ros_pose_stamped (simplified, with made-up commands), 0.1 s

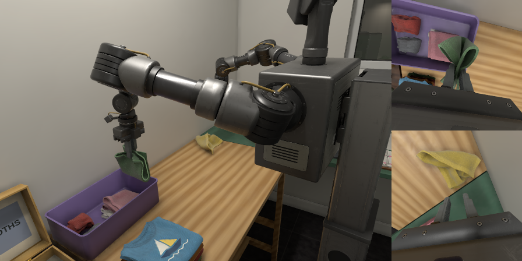R 650 -398 186, 13 -4 -99, 96 -24 14, 31. L 596 265 225, 4 0 -100, 9 -100 0, 13. Base. Camera -161 784 662, 59 -71 -37, -78 -63 -4
right_pose: {position: {x: 0.6500, y: -0.3981, z: 0.1858}, orientation: {x: 0.788, y: 0.612, z: 0.041, w: 0.055}}
right_gripper: {position: 0.0307}
left_pose: {position: {x: 0.5957, y: 0.2649, z: 0.2252}, orientation: {x: -0.999, y: -0.043, z: -0.021, w: 0.001}}
left_gripper: {position: 0.0126}
base: {forward: 0.0000, left: 0.0000, turn_left: 0.000}

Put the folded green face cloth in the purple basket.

right_pose: {position: {x: 0.6500, y: -0.3982, z: 0.1858}, orientation: {x: 0.788, y: 0.612, z: 0.041, w: 0.055}}
left_pose: {position: {x: 0.5962, y: 0.2691, z: 0.2110}, orientation: {x: -0.999, y: -0.043, z: -0.025, w: 0.001}}
left_gripper: {position: 0.0097}
